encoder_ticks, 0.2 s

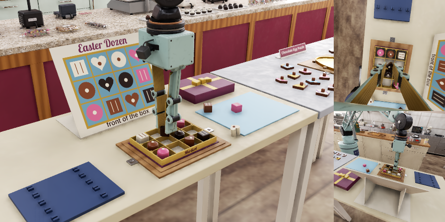R joints 24 54 60 0 66 -24, 946 -408 82, 0 0 -100, -1 -100 0, 26. Torso joints 41. Base. Camera 1464 247 503, -56 -71 -42, -78 62 0
2322,2668,2725,2050,2800,1777,26,41,0,0,2048

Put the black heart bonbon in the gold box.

2322,2673,2732,2050,2789,1777,26,41,0,0,2048
